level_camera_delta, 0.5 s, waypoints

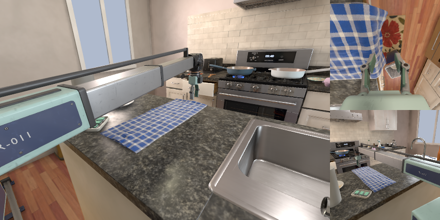R 181 290 959, 1 100 2, 63 -2 78, 50. Base. Camera 1232, -1 37 93, 100 3 0

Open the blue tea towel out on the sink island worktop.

R496466495500501500540 B500500500
